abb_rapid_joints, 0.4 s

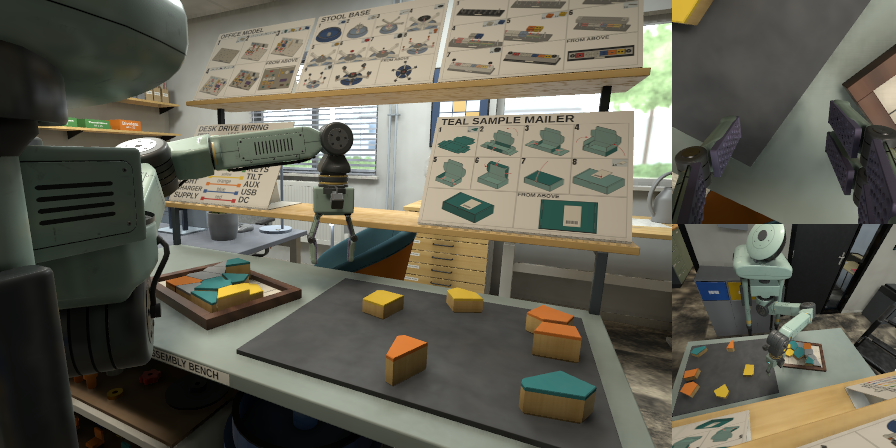R joints -49 112 80 94 67 98 97, 726 -17 96, 0 1 -100, -56 83 1, 68. Torso joints 581. Base. Camera 11 -396 310, 87 45 -18, 46 -89 1
MoveAbsJ [-49.1,112.1,79.9,94.5,67.0,98.0,97.1], vmax, fine, tool0;
g_MoveTo 67.6;
Set_torso [580.6];
Set_base [0.0,0.0,0.0];

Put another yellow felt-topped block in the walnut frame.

MoveAbsJ [-35.1,112.5,82.7,88.0,67.6,97.3,92.9], vmax, fine, tool0;
Set_base [0.0,0.1,0.0];
